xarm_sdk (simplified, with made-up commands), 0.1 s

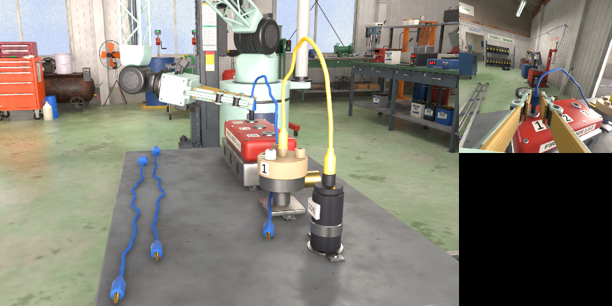R 563 -164 169, 42 89 -17, 91 -42 1, 22. Camera 1737 -433 331, -95 18 -25, 19 98 -1
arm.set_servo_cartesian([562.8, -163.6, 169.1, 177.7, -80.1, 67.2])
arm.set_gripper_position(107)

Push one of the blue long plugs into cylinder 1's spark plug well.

arm.set_servo_cartesian([561.9, -163.4, 165.1, 179.8, -79.5, 65.1])
arm.set_gripper_position(4)
